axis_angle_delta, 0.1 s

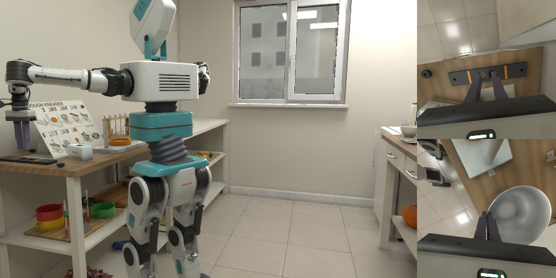R 507 -276 962, 9 -1 -100, 99 -7 9, 4. L 440 476 932, 0 0 -100, 88 47 0, 28. Base. Camera -1151 855 1189, 71 -69 -16, -70 -72 0

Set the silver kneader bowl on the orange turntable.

right position: -0.1 0.3 3.1; rotation: 0.05 -0.20 0.98 0.8; gripper: 0.0
left position: 0.0 0.0 0.0
base: 0.0 0.0 0.0
